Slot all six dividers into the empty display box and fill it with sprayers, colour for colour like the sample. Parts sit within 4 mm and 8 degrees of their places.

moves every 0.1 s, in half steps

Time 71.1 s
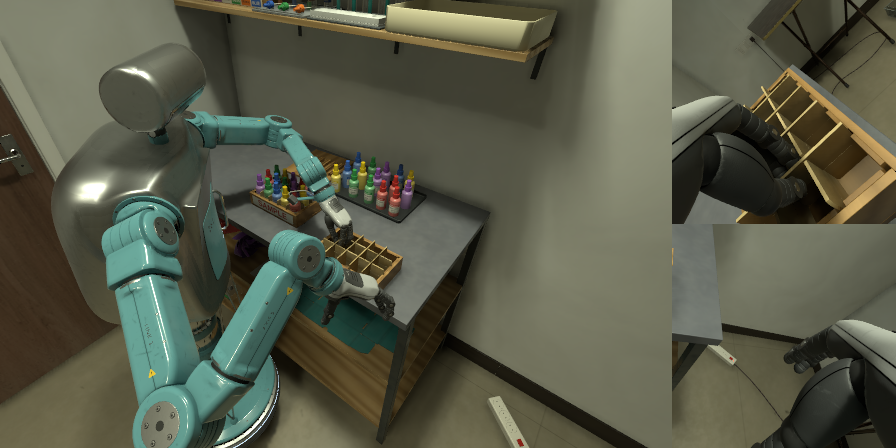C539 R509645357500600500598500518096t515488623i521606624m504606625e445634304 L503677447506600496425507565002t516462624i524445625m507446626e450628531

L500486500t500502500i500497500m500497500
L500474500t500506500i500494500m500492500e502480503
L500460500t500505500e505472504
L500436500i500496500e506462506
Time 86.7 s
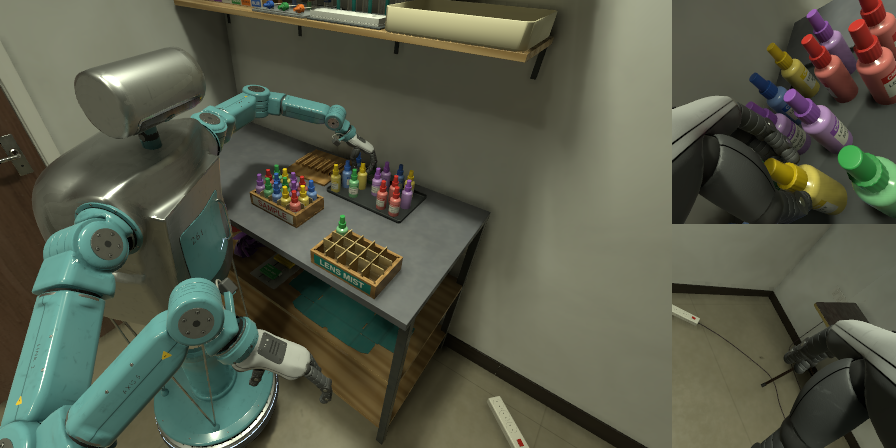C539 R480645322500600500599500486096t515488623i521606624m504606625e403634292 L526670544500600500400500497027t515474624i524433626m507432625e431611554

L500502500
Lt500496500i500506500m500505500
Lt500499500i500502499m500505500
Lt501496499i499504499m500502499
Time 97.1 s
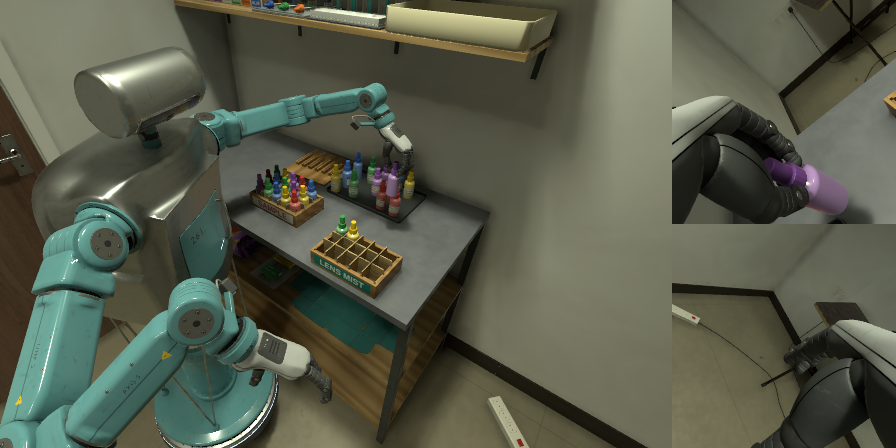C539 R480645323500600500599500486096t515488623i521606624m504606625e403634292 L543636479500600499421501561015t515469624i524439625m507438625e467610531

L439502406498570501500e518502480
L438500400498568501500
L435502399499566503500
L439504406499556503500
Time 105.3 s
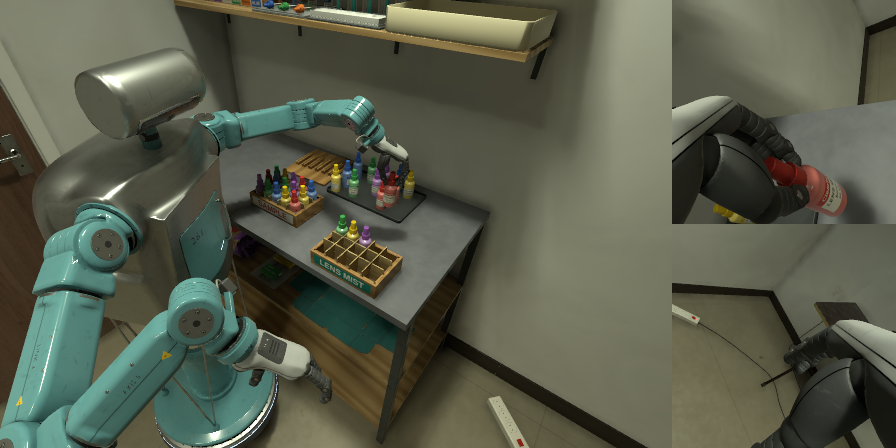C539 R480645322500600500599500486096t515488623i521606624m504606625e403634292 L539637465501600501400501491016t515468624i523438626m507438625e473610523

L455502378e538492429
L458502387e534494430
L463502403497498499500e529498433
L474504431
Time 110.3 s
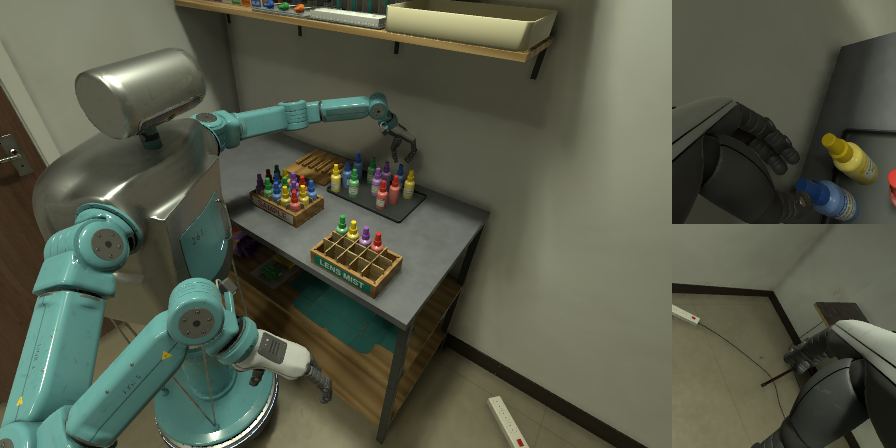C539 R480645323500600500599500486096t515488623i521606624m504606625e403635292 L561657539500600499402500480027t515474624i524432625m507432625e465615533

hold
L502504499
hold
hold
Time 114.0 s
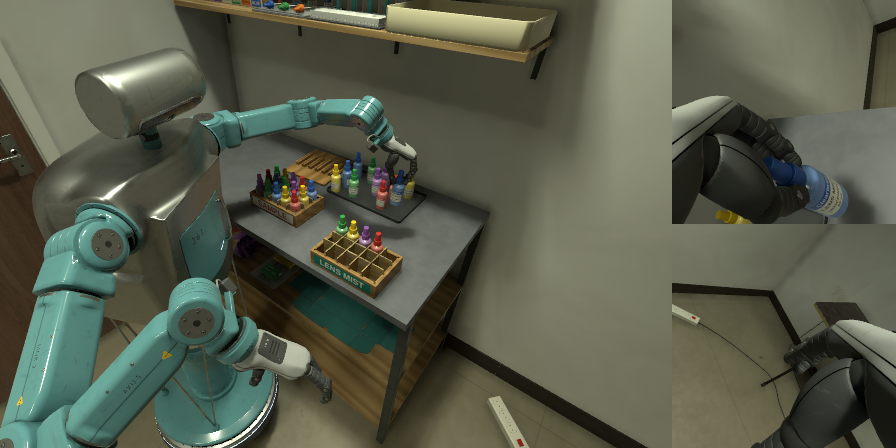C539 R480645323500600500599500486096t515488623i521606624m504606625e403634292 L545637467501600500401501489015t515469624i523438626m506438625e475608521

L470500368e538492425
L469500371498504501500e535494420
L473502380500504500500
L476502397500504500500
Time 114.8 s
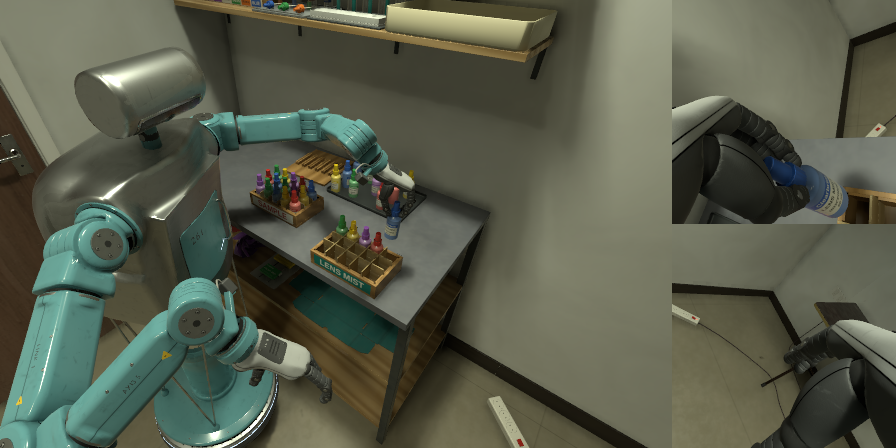C539 R480645323500600500599500486096t515488623i521606624m504606625e403634292 L538638432501600500400501492015t515469624i523438626m506438625e484607496

hold
hold
L499520503500500496500
L498542501500500493500
L498560501500500493500
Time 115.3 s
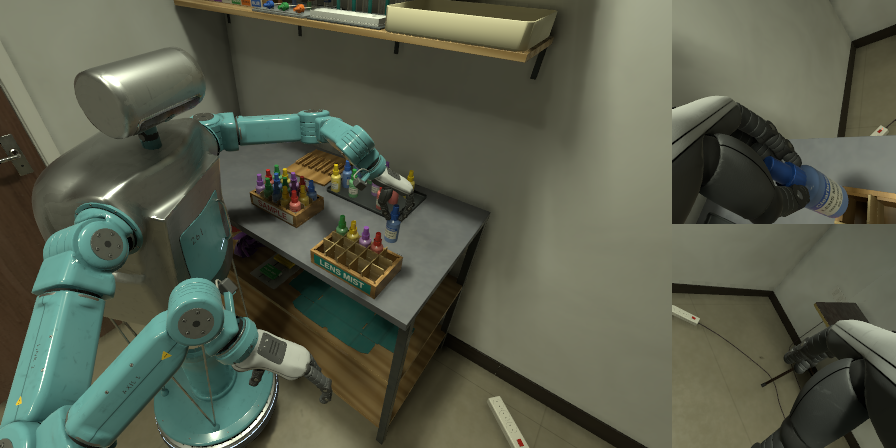C539 R480645323500600500599500486096t515488623i521606624m504606625e403634292 L538642432503600500400503492015t515469624i523438626m506438625e484609497

L500562500e496526509
L500554500
L500544500
L500544500
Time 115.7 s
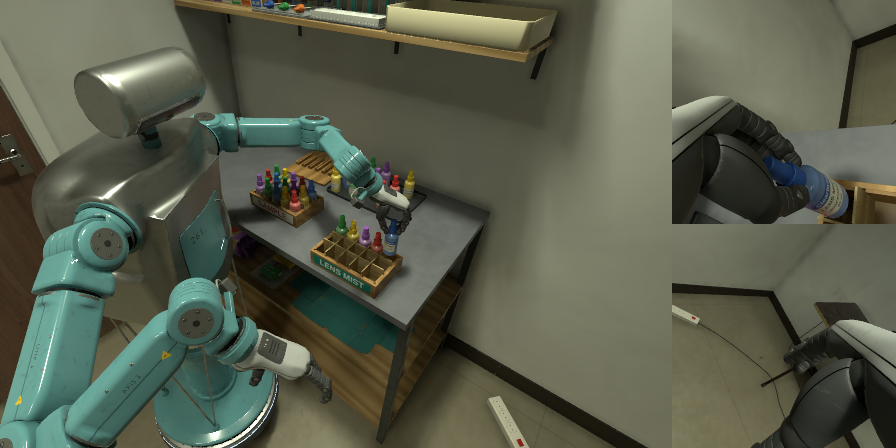C539 R480645322500600500599500486096t515488623i521606624m504606625e403634292 L538654432505600500400505492015t515469624i523438626m506438625e483615498

L500548500
L500554500
L500556500
L500546500
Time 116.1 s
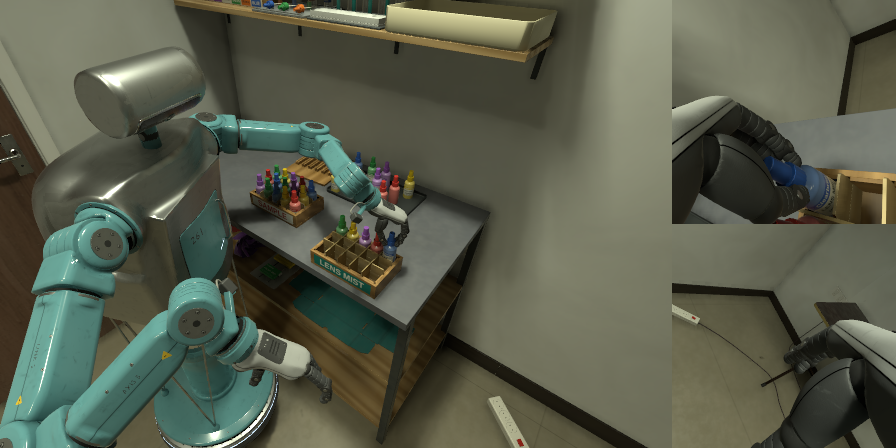C539 R480645323500600500599500486096t515488623i521606624m504606625e403634292 L538665432505600500400505492015t515469624i523438626m506438625e482621499

L500530500t500481494i499512496m500510496
L500514500
hold
hold
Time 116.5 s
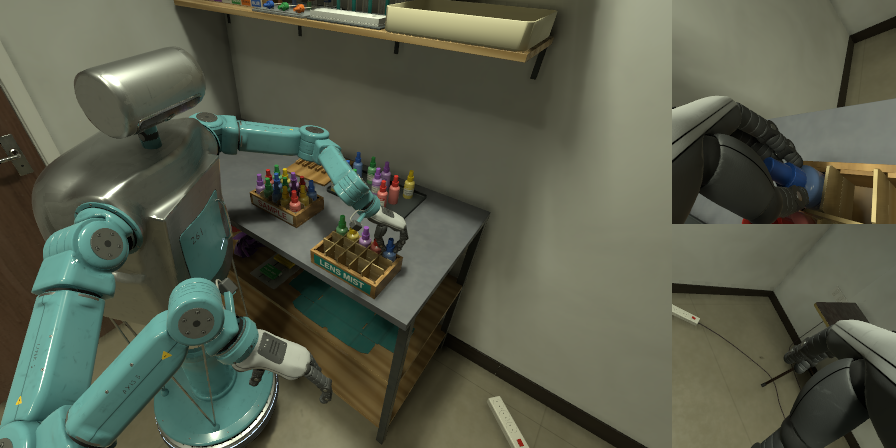C539 R480645323500600500599500486096t515488623i521606624m504606625e403634292 L538669432505600500400505492015t514469624i525439625m507438625e482623499

Lt502482494i498509497m499509496
hold
Lt501491497i499504498m500505498
L500498500t499500500i500501500m501500500
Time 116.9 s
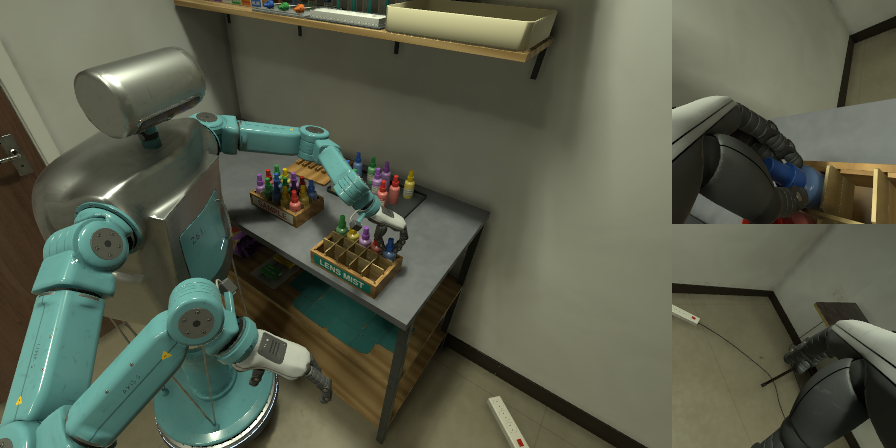C539 R480645323500600500599500486096t515488623i521606624m504606625e403634292 L538669432505600500400505492016t514469624i525439625m506438625e482623499

L500496500t500501500i500499500m500499500
Lt500501500i500498500m500498500
L500484500t500501500i500498500m500498500
L500464500t500502500i500497500m500497500e504476502
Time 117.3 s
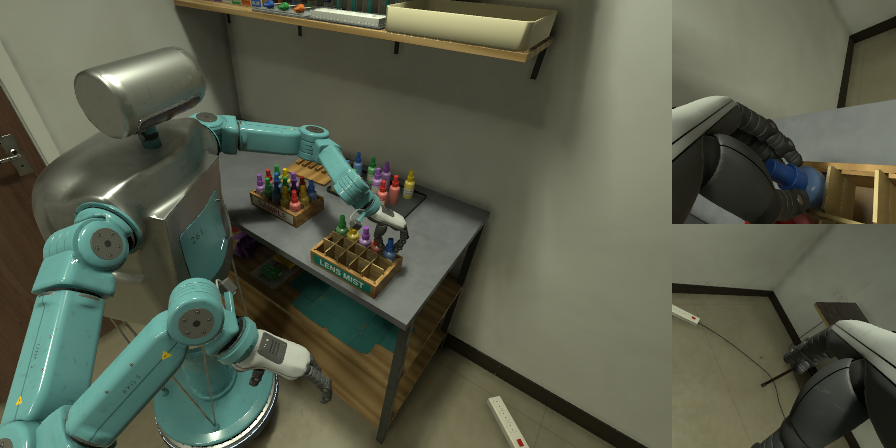C539 R480645323500600500599500486096t515488623i521606624m504606625e403634292 L538668432505600500400505492020t513472624i525437625m507436626e482622499

L500444504t500503500i500497500m500497500
L501434513t501502500i500496500m500497500
L502438541500502500500i499497500
L504454578501504502500
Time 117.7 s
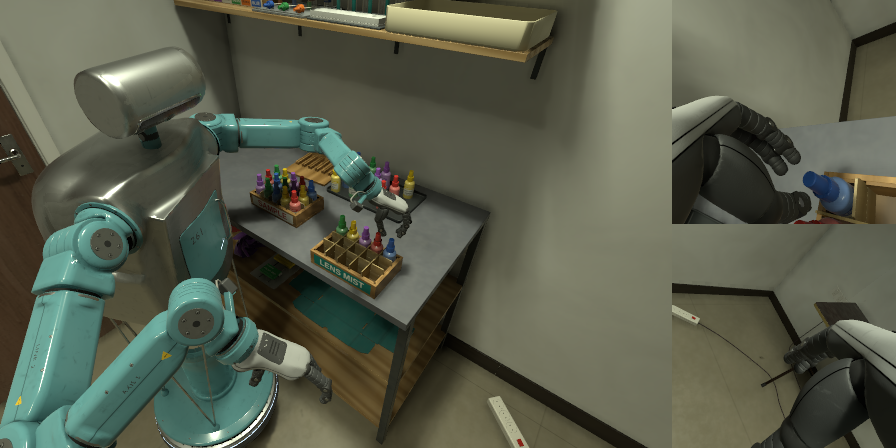C539 R480645322500600500599500486096t515488623i521606624m504606625e403634292 L538655436505600500400505492026t514474624i525433625m507432626e482616502

L506472609501504502500t501500500e469484590
L509488624499504503500e458488599
L509496629499506503500e448494598
L507500630500506504500e443496590
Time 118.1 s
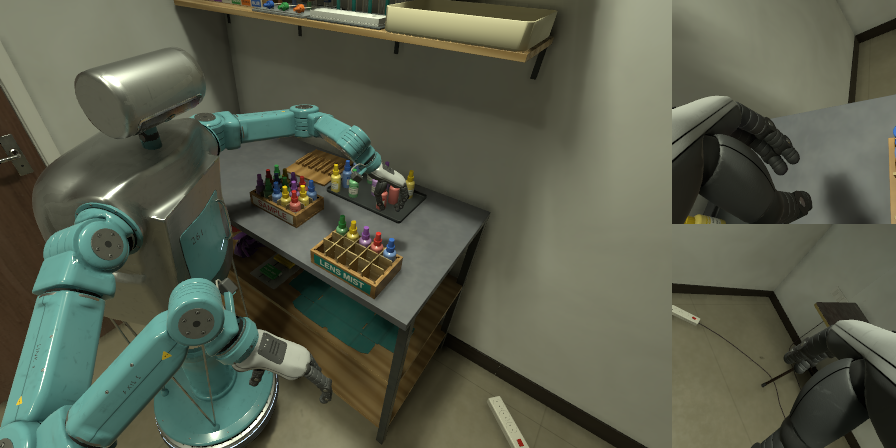C539 R480645323500600500599500486096t515488623i521606624m504606625e403634292 L539651461504600500400504496027t515474624i524432625m507432626e474614522

L507500630500506504500
L507500630500508504500
L509502629501508502500
L509506629501506502500
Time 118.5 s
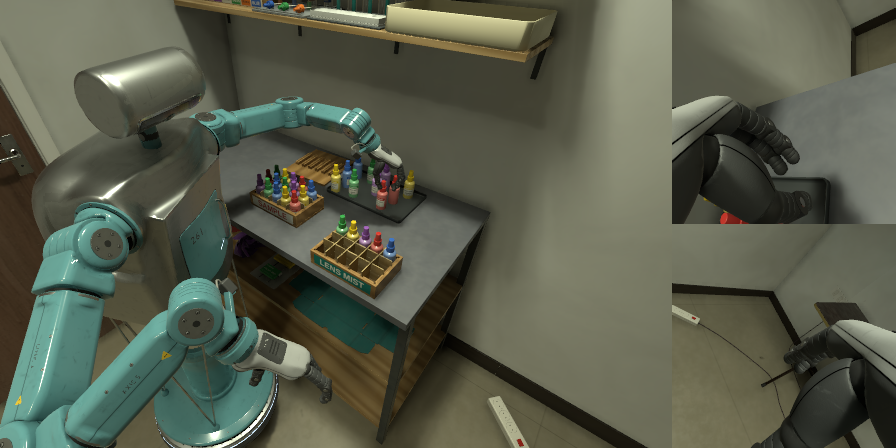C539 R480645323500600500599500486096t515488623i521606624m504606625e403634292 L541651488501600500400501501027t515474624i524432625m507432626e461613537

L508514620501504502500
L507526602
L505532572501502502500
L503530538
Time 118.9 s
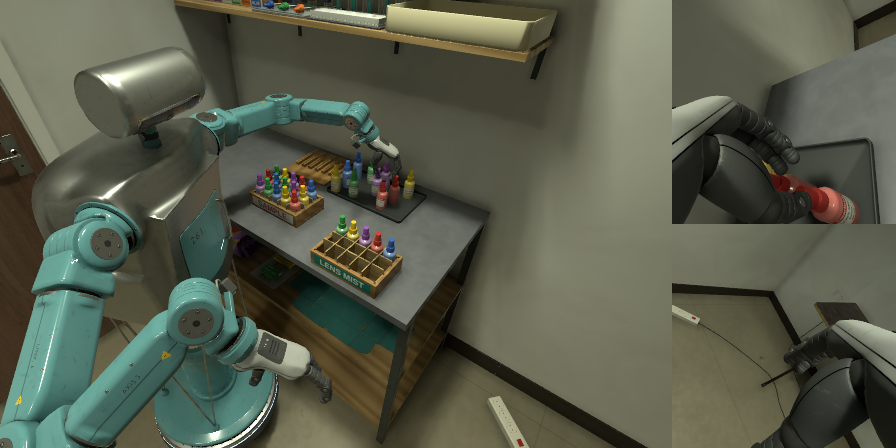C539 R480645323500600500599500486096t515488623i521606624m504606625e403634292 L542656509500600500400500504027t515474624i524432625m507432626e453614544

L501522513
hold
hold
hold
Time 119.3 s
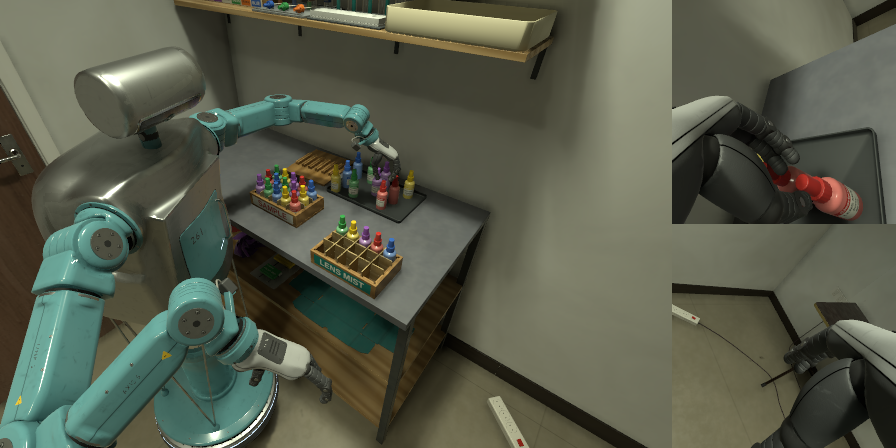C539 R480645323500600500599500486096t515488623i521606624m504606625e403634292 L542659511500600500400500504027t515474624i524432625m507432626e452614544

L500530500
L497556499e497508502
L497558499
L500540500
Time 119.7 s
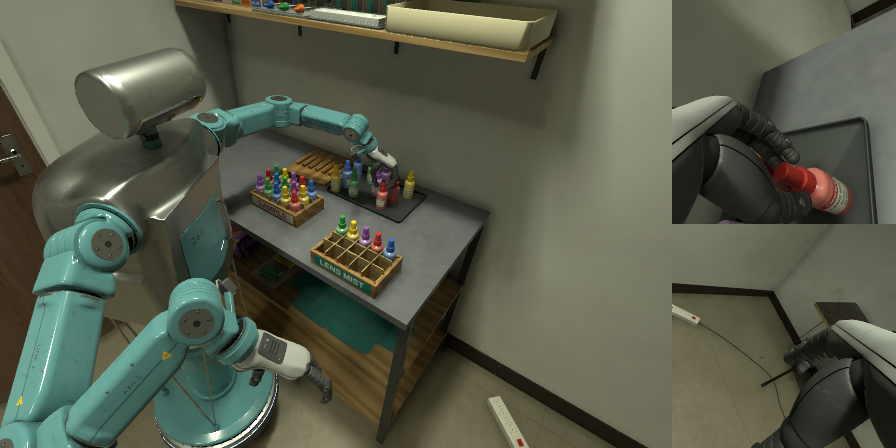C539 R480645323500600500599500486096t515488623i521606624m504606625e403635292 L541667511500600500400500504027t515474624i524432625m507432626e452616544

L500522500
hold
hold
hold
L500500500t500496501i500505500m500506500
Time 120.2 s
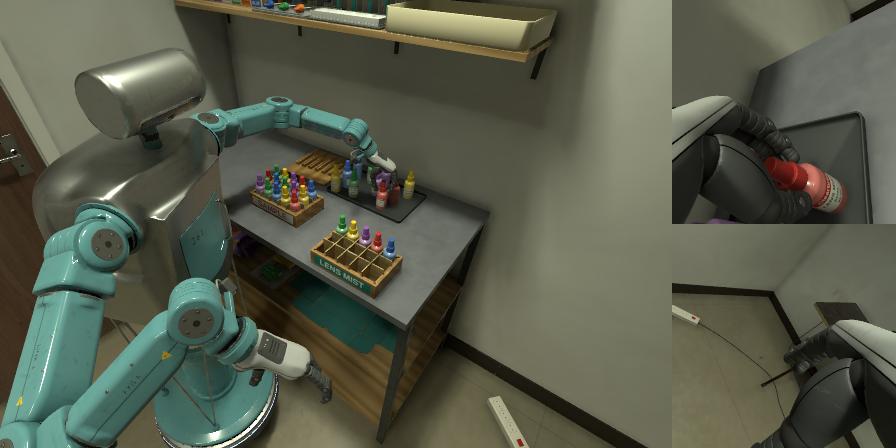C539 R480645322500600500599500486096t515488623i521606624m504606625e403634292 L542670511500600500400500504027t515474624i524432625m507432626e452617544

L500502500
Lt500495500i500505500m500506500
Lt500494500i500506500m500505500
Lt501491497i499504499m499504498
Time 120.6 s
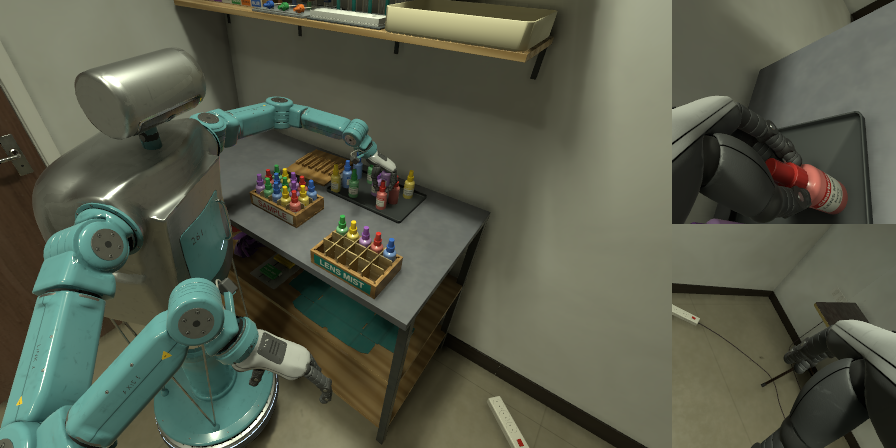C539 R480645322500600500599500486096t515488623i521606624m504606625e403634292 L542670511500600500400500504018t515471625i524438626m507438626e452617544

Lt502483494i498507497m499507496
Lt502481493i498508496m499508495
L500496500t502483494i499508497m500508496
L500478500t502481494i499510497m500510496
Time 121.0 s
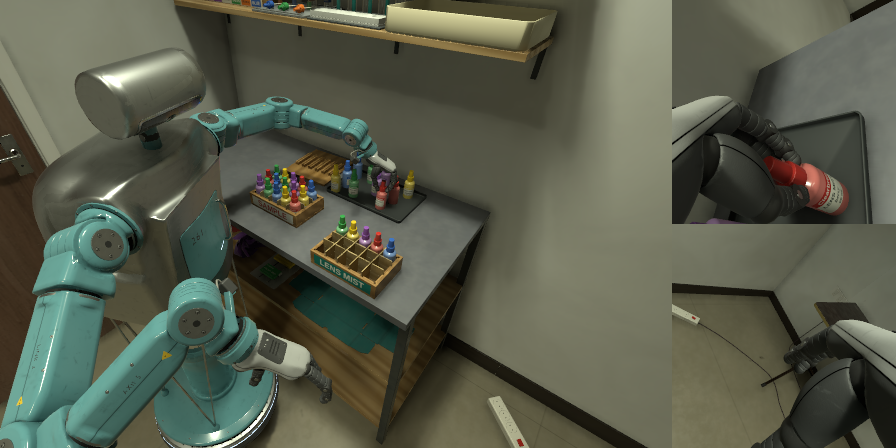C539 R480645323500600500599500486096t515488623i521606624m504606625e403635292 L541670511500600500400500504016t515468624i524437625m506438625e452617544

L500452500t502480493i498511497
L497422495499502498500
L491398485499504498500
L474396466500510500500
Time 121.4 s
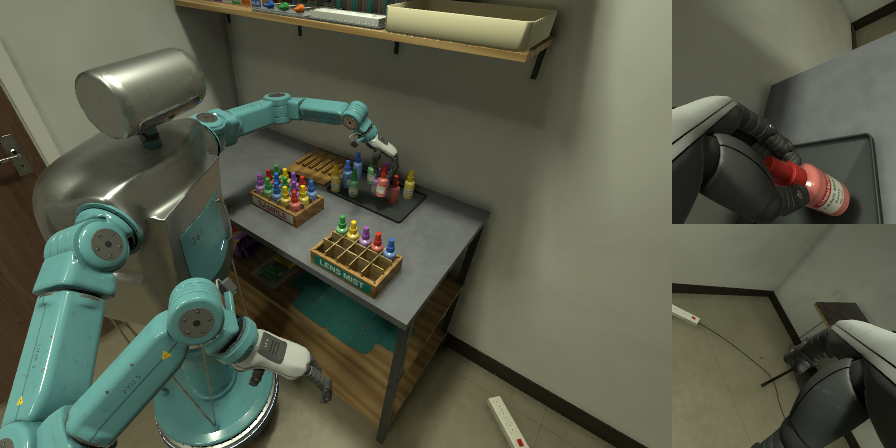C539 R480645323500600500599500486096t515488623i521606624m504606625e403635292 L540653509501600500400501506016t515468624i524437625m507438625e451613545

L459404445500518500500
L446424425500530500500
L436446412500538500500e497480502
L431468404498548501500
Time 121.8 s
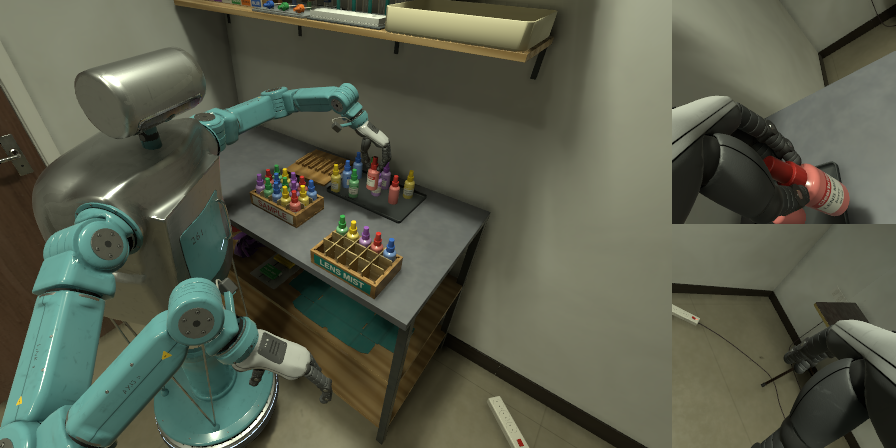C539 R480645322500600500599500486096t515488623i521606624m504606625e403634292 L528638493501600500404501529016t515468624i524437625m507438625e451609545

L426480400498554501500t501481494
L425492398498556501500
L426498395497558499500
L426502395497556499500
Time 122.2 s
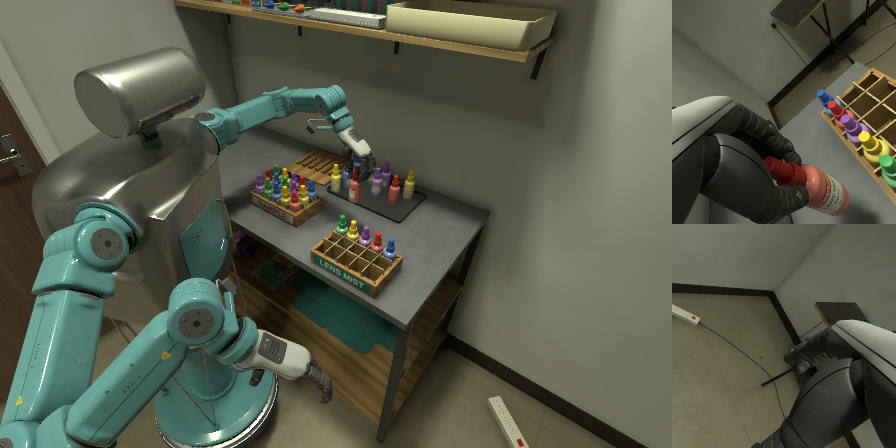C539 R480645323500600500599500486096t515488623i521606624m504606625e403634292 L513637471502600499423502564016t514468624i524438625m507438625e452608544

L427504397497550499500
L434504409498540501500t502482494i499509497m499509496e532498476
L445504423498530501500
L463502448498520501500
